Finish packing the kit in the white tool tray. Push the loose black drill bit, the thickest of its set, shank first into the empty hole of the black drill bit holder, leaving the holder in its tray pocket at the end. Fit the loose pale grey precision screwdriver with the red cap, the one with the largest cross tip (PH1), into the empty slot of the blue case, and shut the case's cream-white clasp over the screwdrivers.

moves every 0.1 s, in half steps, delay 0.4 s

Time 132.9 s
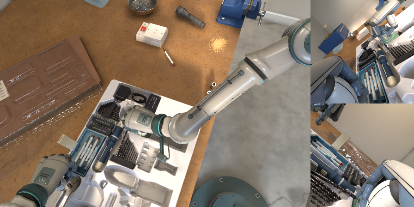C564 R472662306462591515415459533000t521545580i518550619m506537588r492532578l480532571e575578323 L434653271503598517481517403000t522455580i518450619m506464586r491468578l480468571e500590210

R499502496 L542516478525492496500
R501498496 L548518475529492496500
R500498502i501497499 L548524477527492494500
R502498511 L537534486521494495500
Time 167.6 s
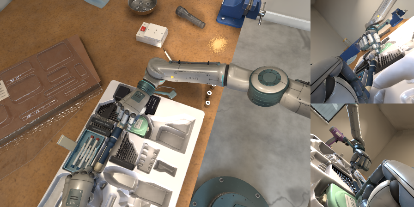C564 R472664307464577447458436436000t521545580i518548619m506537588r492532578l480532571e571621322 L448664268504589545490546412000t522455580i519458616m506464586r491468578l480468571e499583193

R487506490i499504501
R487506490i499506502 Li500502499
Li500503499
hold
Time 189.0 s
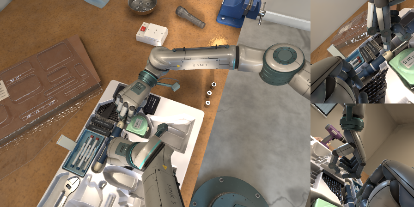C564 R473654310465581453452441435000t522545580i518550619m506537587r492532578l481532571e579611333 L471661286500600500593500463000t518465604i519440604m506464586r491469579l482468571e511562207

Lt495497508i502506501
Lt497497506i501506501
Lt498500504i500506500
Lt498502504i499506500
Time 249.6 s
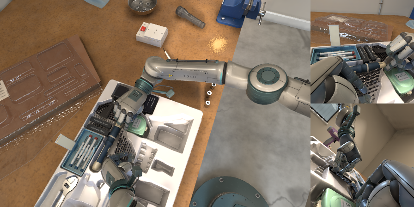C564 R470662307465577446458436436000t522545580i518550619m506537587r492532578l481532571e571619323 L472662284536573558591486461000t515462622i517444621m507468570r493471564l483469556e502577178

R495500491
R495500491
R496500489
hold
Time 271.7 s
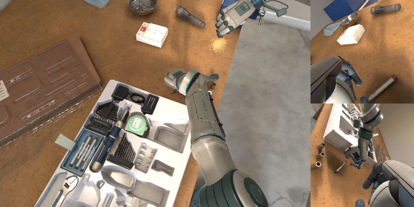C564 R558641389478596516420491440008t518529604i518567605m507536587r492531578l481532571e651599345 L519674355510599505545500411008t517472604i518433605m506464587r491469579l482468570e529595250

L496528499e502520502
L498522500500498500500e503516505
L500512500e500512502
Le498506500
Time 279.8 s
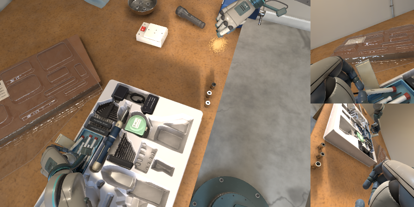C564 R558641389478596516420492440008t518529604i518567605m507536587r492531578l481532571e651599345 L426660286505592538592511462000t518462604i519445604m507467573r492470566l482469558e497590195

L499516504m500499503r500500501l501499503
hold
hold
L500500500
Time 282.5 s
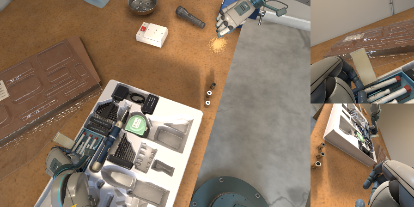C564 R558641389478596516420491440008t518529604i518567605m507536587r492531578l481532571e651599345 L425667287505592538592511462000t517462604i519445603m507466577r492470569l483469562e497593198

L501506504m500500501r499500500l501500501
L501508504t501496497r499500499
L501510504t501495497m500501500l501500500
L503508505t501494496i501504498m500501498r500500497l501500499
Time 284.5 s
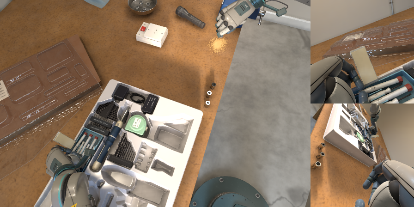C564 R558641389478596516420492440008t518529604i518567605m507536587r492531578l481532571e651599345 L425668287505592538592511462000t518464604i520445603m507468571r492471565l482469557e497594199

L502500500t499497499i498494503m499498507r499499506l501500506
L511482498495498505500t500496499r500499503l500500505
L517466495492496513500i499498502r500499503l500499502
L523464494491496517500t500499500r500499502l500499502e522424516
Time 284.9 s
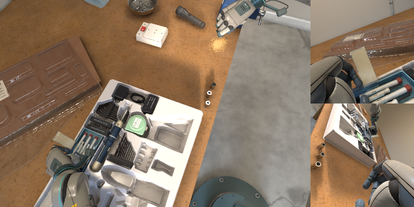C564 R558641389478596516420491440008t518529604i518567605m507536587r492531578l481532571e651599345 L425668287505592538592511462003t518470604i519438603m507466580r492471571l482469563e497594199

L526476490489496519500i500503499l500499502e517448505
L526486490489496520500i501504499l500499503e508472489
L530486493488494526500e502486476
L537480494487494530500e501486478
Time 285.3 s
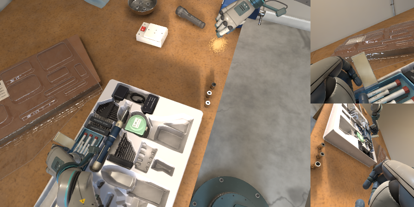C564 R558641389478596516420492440008t518529604i518567605m507536587r492531578l481532571e651599345 L427663287498594535592515463002t518466604i518434606m506464586r491469577l482469568e499585201

L543476495485494534500i500501499
L543476495485492534500
L527486496491494521500
L508496499495498507500
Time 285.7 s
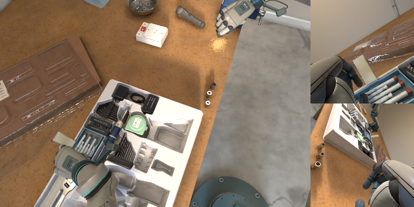C564 R558641389478596516420492440008t518529604i518567605m507536587r492531578l481532571e651599345 L433659284480595526589528464001t517466604i518437605m506464586r491469578l482468570e501578198

hold
L498502500500500500500
hold
hold
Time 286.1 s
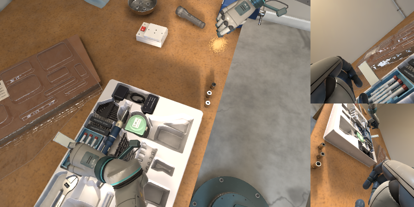C564 R558641389478596516420491440008t518529604i518567605m507536587r492531578l481532571e651599345 L440655283461591517584542465000t517466604i518438604m506464586r491469578l482468570e502574197

hold
L500502500t507496502i499494504m500498503
Lt530483502i497471510m499482524r499494513l500499502
Lt543466493i502445504m497437537r495464537l495488520
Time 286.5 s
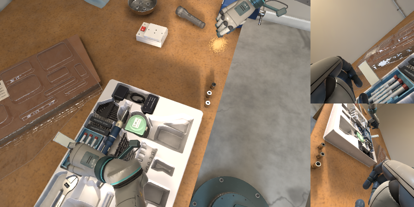C564 R558641389478596516420491440008t518529604i518567605m507536587r492531578l481532571e651599345 L440655283461591516583542465000t517466604i518438604m506464586r491469578l482468570e503574198

Lt539453479i506435487m498401514r492417531l484452532
Lt515449470i506454481m500408487r493404504l478424514
Lt496460474i508476483l484427490
Lt488477485i505494495m501489492l493459481
Lt492493497i501505505m500501501r500491492l499490493
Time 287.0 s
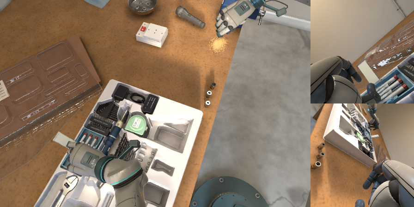C564 R558641389478596516420491440008t518529604i518567605m507536587r492531578l481532571e651599345 L440655283461591516583542465010t546452607i516409615m505444612r490460595l483465576e503574198

Lt495510508i493531523m499532519r500508506l500501501
Lt491525513i491560526m499575514r502552519l503521514
Lt481539509i495575516m501592491r506591500l513561510
Lt470545498i499558502m503572469r508587473l518575489
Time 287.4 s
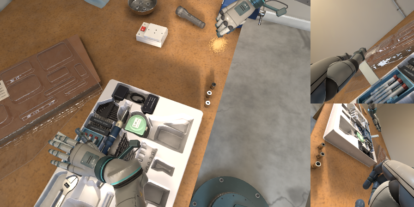C564 R558641389478596516420491440008t518529604i518567605m507536587r492531578l481532571e651599345 L440655283461591516583542465025t560398575i526362595m504354602r483366601l460385587e502574198

Lt476534494m502534473r502551466l515558473
Lm501510487r500518477l510526473
Lt494506497i500505498m501505492r502505492l506505490
Lt499502499i500503499m501504493r501502493l503502495
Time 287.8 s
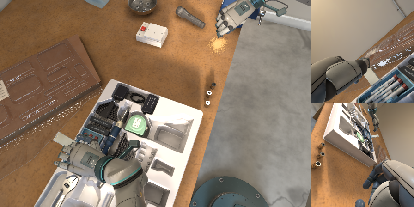C564 R558641389478596516420491440008t518529604i518567605m507536587r492531578l481532571e651599345 L440655283461591516583542465000t547420587i517419623m504427620r489416618l465409601e503574198

L506512503t498502498i500502499r501501495l501501497
L511528508i500501500m500501498
L511536510t498501499
L507532509
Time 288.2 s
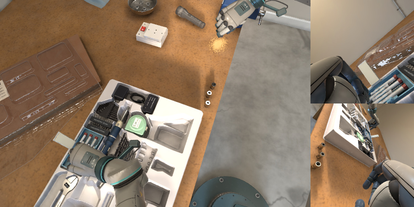C564 R558641389478596516420491440008t518529604i518567605m507536587r492531578l481532571e651599345 L440655283461591516583542465000t523453582i518450619m506461592r490468583l479467574e502574198

L507528507i500499500
L503522505i500498501
L503512507
L505504509i500499500
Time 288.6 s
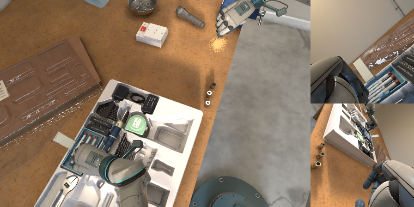C564 R558641389478596516420492440008t518529604i518567605m507536587r492531578l481532571e651599345 L441660284461591516583542465000t522455580i518452619m506464587r491469578l480468571e502577200

L504502511
L504500513i500501500
L506500511i500502500
L506500511
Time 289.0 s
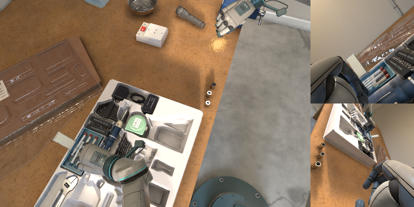C564 R558641389478596516420492440008t518529604i518567605m507536587r492531578l481532571e651599345 L442665286461591516583542465000t522455580i518450619m506464587r491469578l480468571e501580202

L506502511i500502499
L506502513
L506502511
hold
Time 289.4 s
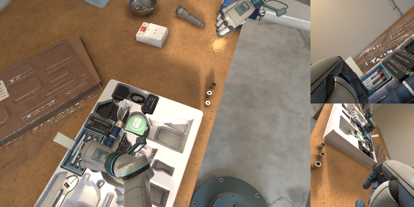C564 R558641389478596516420492440008t518529604i518567605m507536587r492531578l481532571e651599345 L443665288461591516583542465000t522455580i518449620m506464587r491469578l480468571e501580204

L504500503i501504499
Li501505498
hold
hold
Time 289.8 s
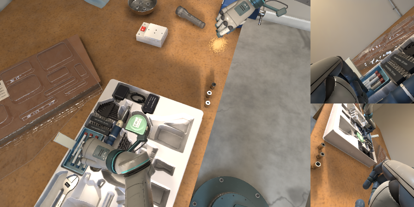C564 R558641389478596516420492440008t518529604i518567605m507536587r492531578l481532571e651599345 L444665290461591516583542465000t522455580i517448620m506464587r491469578l480468571e502580206

Li501506498
Li501507498
hold
L498488498500500498500i501505498
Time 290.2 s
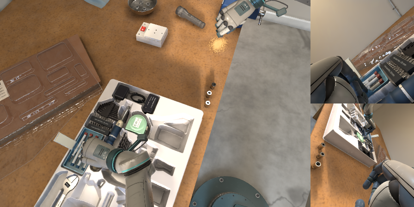C564 R558641389478596516420492440008t518529604i518567605m507536587r492531578l481532571e651599345 L444665290461591516584542465000t522455580i517448620m506464587r491469578l480468571e502580206

L487462494499500496500i501507497
L477440492497500493500
L468434495494498489500i499500500
L459436502494498487500i500498501
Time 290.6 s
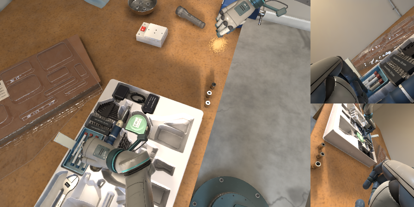C564 R558641389478596516420492440008t518529604i518567605m507536587r492531578l481532571e651599345 L444665290461591516584542465000t522455580i518449620m506464587r491469578l480468571e502580206

L448446510494500487500
L439460517494500485500i500499500
L434468520494500485500i499498501e493532529
L435478524494502487500e488554535
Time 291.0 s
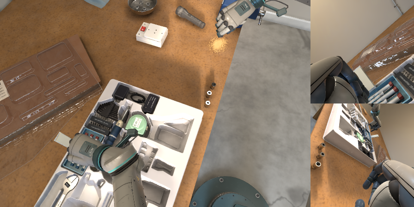C564 R558640389478596516420491440008t518529604i518567605m507536587r492531578l481532571e651599345 L438652289467593513586536464000t522455580i518454618m506464587r491469578l480468571e504574204

L438492523494500489500
L443502525496500489500
L454514521497500491500
L468526513497500495500
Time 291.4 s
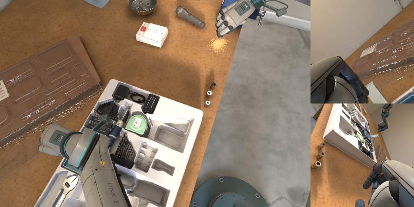C564 R558641389478596516420492440008t518529604i518567605m507536587r492531578l481532571e651599345 L425644293478597509590524463000t522455580i518451619m506464587r491469578l480468571e504575209

L483536505
L496542501
L509528495
L522512489
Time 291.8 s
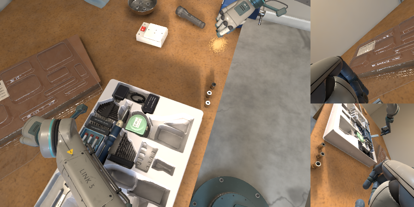C564 R558641389478596516420492440008t518529604i518567605m507536587r492531578l481532571e651599345 L414645297485599506591516462000t522455580i518450619m506464587r491469578l480468571e504591221

L529496484
L531488485
L531486485e494456463
L533492485
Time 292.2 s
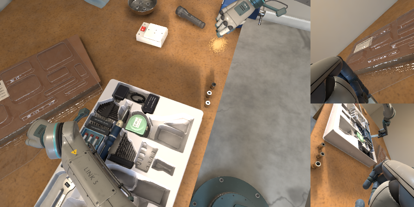C564 R558641389478596516420492440008t518529604i518567605m507536587r492531578l481532571e651599345 L414653297485599505591516462000t522455580i518450619m506464587r491469578l480468571e505598225

L535498483
L537504484
L535510485
L531516485
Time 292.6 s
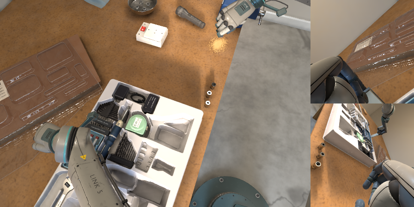C564 R558641389478596516420491440008t518529604i518567605m507536587r492531578l481532571e651599345 L421650294485599506591516462000t522455580i518450619m506464587r491469578l480468571e503586216

L530520487
L526524488e500492488
L524526490500500500500
L522526491502500502500
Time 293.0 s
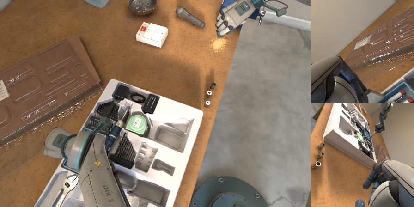C564 R558641389478596516420491440008t518529604i518567605m507536587r492531578l481532571e651599345 L429652290485599506591516462000t522455580i518450619m506464587r491469578l480468571e503578210

L517524493501500506500
L513524494503500507500
L511520498503500505500
L507516497
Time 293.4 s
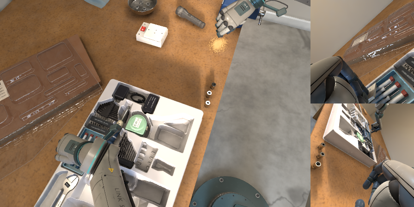C564 R558641389478596516420491440008t518529604i518567605m507536587r492531578l481532571e651599345 L435657288485599506591516462000t522455580i518450619m506464587r491469578l480468571e504576208

L502512498
L502510498
L502510500
L502510500
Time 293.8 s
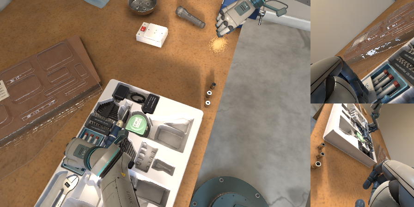C564 R558641389478596516420491440008t518529604i518567605m507536587r492531578l481532571e651599345 L438662287481598508590521463000t522455580i518450619m506464587r491469578l480468571e504575208

L502510500
L500514500
hold
hold
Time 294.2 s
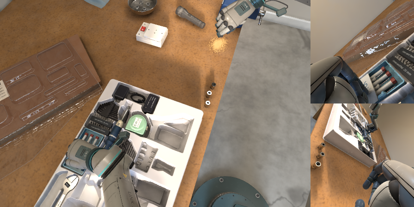C564 R558641389478596516420491440008t518529604i518567605m507536587r492531578l481532571e651599345 L438664287481598508590521463000t522455580i518450619m506464587r491469578l480468571e504576208

L502498498499500504500
L506484501502500511500
L514478512506500515500
L527486524508500515500
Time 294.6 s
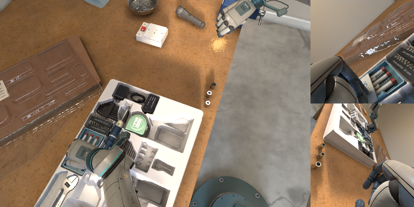C564 R558640389478596516420491440008t518529604i518567605m507536587r492531578l481532571e651599345 L438664287480598509590522463000t522455580i518450619m506464587r491469578l480468571e504576208

L532494531507500517500
L532506531507500517500
L523520524506502513500
L512530512505502509500
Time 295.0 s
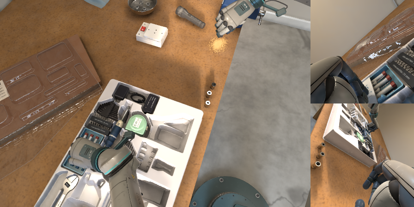C564 R558641389478596516420492440008t518529604i518567605m507536587r492531578l481532571e651599345 L440661288472595511588530464000t522455580i518450619m506464587r491469578l480468571e504574207

L504522501501500504500
L499508492
L496500489
L496500489
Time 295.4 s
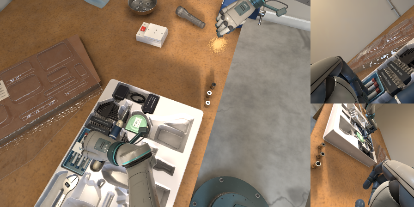C564 R558641389478596516420491440008t518529604i518567605m507536587r492531578l481532571e651599345 L445663294462591516584541465000t522455580i518450619m506464587r491469578l480468571e505576211

L496500489
L496500489
L496502489
L498500489
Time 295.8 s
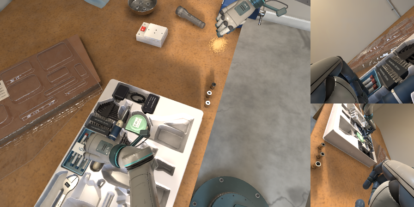C564 R558641389478596516420491440008t518529604i518567605m507536587r492531578l481532571e651599345 L445665293461591516584542465000t522455580i518450619m506464587r491469578l480468571e504578211

L499500494
Li500502499
Li500503499
hold
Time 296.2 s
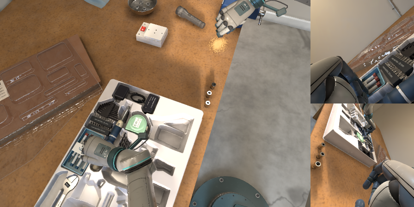C564 R558641389478596516420491440008t518529604i518567605m507536587r492531578l481532571e651599345 L444665291461591516584542465000t522455580i517449620m506464587r491469578l480468571e504578210

hold
Li501503499
hold
Li501504499
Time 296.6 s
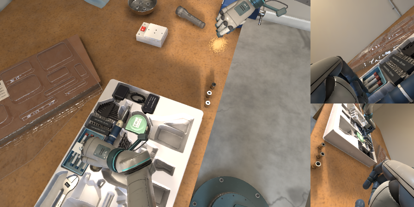C564 R558641389478596516420491440008t518529604i518567605m507536587r492531578l481532571e651599345 L444665290461591516584542465000t522455580i517449620m506464587r491469578l480468571e503578209

L500500498
L499500496
L499500494
hold
Li500504499
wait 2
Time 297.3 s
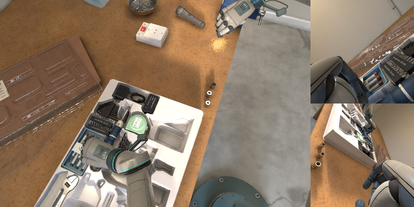C564 R558641389478596516420491440008t518529604i518567605m507536587r492531578l481532571e651599345 L444665290461591516584542465000t522455580i518450619m506464587r491469578l480468571e503578209

hold
L499500494
L498500489
Li500504498
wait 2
L499496506i500502500
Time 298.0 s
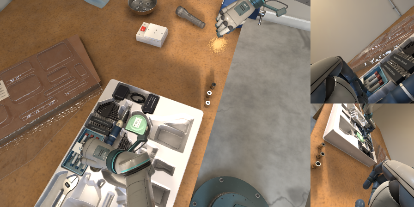C564 R558641389478596516420491440008t518529604i518567605m507536587r492531578l481532571e651599345 L444665289461591516584542465000t522455580i518450619m506464587r491469578l480468571e503577208

L502488514i499500500
L506480515500500498500i500501500
L505476509499500494500
L502476500494500487500i499500500
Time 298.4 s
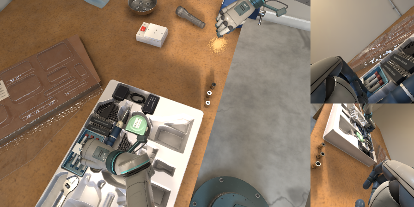C564 R558641389478596516420491440008t518529604i518567605m507536587r492531578l481532571e651599345 L444665289461591516584542465000t522455580i518451619m506464587r491469578l480468571e503577208

L501476496491500482500i500499500
L501484496494500487500
hold
hold
